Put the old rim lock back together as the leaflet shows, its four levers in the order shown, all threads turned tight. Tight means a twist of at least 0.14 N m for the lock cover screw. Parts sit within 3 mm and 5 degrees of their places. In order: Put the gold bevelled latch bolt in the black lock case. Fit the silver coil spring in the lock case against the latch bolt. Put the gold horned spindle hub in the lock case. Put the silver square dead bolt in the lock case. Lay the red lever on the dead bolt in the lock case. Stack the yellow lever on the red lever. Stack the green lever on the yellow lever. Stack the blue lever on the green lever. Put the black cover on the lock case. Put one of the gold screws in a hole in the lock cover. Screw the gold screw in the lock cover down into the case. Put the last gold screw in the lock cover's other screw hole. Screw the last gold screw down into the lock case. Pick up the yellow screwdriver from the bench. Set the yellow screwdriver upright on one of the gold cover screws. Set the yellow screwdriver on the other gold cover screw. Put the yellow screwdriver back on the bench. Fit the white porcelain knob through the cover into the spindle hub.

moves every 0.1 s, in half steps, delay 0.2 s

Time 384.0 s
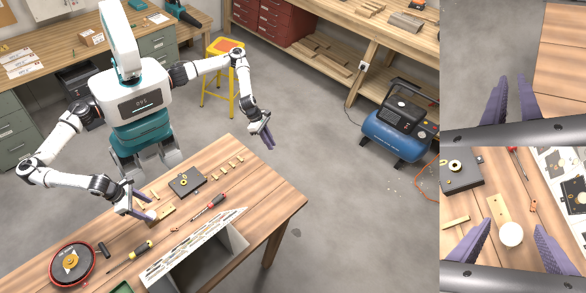C550 R431780397551586509519500402076e325732411 L566783486550582471450500413018e523718579

hold
R498518499
R497534498501500498500
R497540498
R498540499
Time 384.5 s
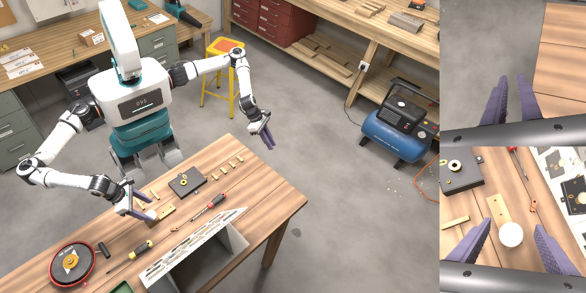C550 R431784397551585510519500402076e325733412 L566783486550582471450500413018e523718579

R500538500
R500534500
R500520500
R500508500
